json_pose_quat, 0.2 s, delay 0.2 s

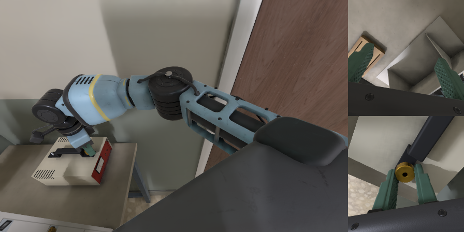R 517 80 117, 0 -1 -100, 97 23 0, 25. L 328 381 322, 0 0 -100, 0 -100 0, 90. Base. Camera 121 -42 565, 61 -36 -70, -51 -86 0
{"right": {"position": [0.517, 0.080, 0.117], "rotation": [0.003, 0.622, 0.783, -0.002], "gripper": 0.025}, "left": {"position": [0.328, 0.381, 0.322], "rotation": [0.001, 1.000, 0.002, 0.002], "gripper": 0.090}, "base": [0.000, 0.000, 0.000]}

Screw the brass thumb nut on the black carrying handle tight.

{"right": {"position": [0.513, 0.081, 0.118], "rotation": [0.002, 0.900, 0.437, 0.001], "gripper": 0.000}}
